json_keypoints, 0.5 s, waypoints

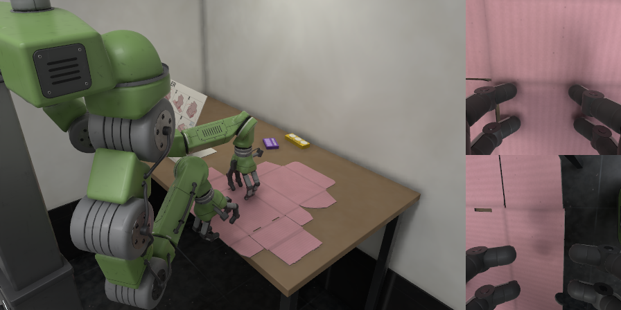R 374 -98 816, 38 -4 -93, -92 11 -38, 44, tips 18 -30 130, 18 30 130, -18 30 130, -18 -30 131. L 584 10 797, 0 -1 -100, -11 -99 0, 49, tips 18 31 146, 18 -33 145, -18 -31 145, -18 40 146. Base. Camera -217 -720 1541, 63 61 -49, 70 -72 0
{"right": {"points": [329.1, -92.4, 927.6, 403.7, -101.4, 828.6, 344.8, -94.2, 804.4], "thumb": [18.4, -30.3, 130.2], "index": [18.4, 29.8, 130.2], "middle": [-18.4, 29.8, 130.2], "ring": [-18.4, -29.8, 130.6]}, "left": {"points": [583.8, 10.7, 916.6, 580.4, -24.1, 796.7, 588.3, 44.3, 796.4], "thumb": [18.4, 31.3, 146.1], "index": [18.4, -33.5, 145.4], "middle": [-18.4, -30.8, 145.2], "ring": [-18.4, 39.8, 145.6]}, "base": [0.0, 0.0, 0.000]}

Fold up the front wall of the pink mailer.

{"right": {"points": [335.2, -91.7, 925.5, 409.4, -100.6, 826.3, 350.2, -93.4, 802.2], "index": [18.4, 30.1, 130.3], "middle": [-18.4, 30.1, 130.3], "ring": [-18.4, -29.6, 130.3]}, "left": {"points": [582.5, 13.8, 898.2, 579.0, -15.7, 778.1, 586.1, 44.0, 778.3], "thumb": [18.3, 29.1, 145.9], "index": [18.4, -27.9, 145.8], "middle": [-18.4, -28.1, 145.8], "ring": [-18.4, 29.2, 145.8]}}
